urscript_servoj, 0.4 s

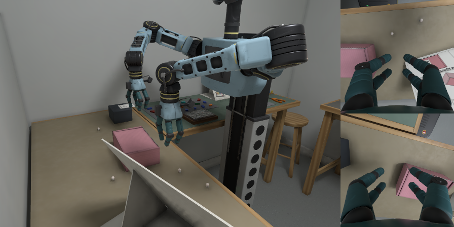R joints 118 39 -125 109 108 -67 -49, 442 -153 165, -2 3 -100, -31 95 3, 51, tips 18 -34 131, 19 33 131, -19 34 131, -19 -34 131. L joints 118 50 -125 110 103 -73 -38, 452 216 171, 0 0 -100, 0 100 0, 24, tips 19 20 131, 19 -20 131, -19 -20 131, -19 20 131. Torso joints 711. Base. Camera 736 806 521, -41 -84 -37, -90 43 1
servoj([2.0631, 0.6882, -2.1873, 1.9070, 1.8821, -1.1765, -0.8473]) # right
rq_move(138) # right
set_thumb([0.018, -0.034, 0.131]) # right
set_index([0.019, 0.033, 0.131]) # right
set_middle([-0.019, 0.034, 0.131]) # right
set_ring([-0.019, -0.034, 0.131]) # right
servoj([2.0588, 0.8733, -2.1735, 1.9171, 1.7926, -1.2707, -0.6546]) # left
rq_move(201) # left
set_thumb([0.019, 0.020, 0.131]) # left
set_index([0.019, -0.020, 0.131]) # left
set_middle([-0.019, -0.020, 0.131]) # left
set_ring([-0.019, 0.020, 0.131]) # left
set_torso([0.711])
set_base([0.000, 0.000, 0.0000])

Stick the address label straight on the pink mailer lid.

servoj([2.0833, 0.8152, -2.1895, 1.9524, 1.8189, -1.2390, -0.5798]) # right
rq_move(137) # right
set_index([0.019, 0.034, 0.131]) # right
servoj([2.0599, 0.8735, -2.1734, 1.9170, 1.7918, -1.2715, -0.6546]) # left
set_thumb([0.019, 0.021, 0.130]) # left
set_index([0.019, -0.019, 0.131]) # left
set_middle([-0.019, -0.019, 0.131]) # left
set_ring([-0.019, 0.019, 0.131]) # left
set_torso([0.710])
set_base([0.000, 0.000, -0.0002])
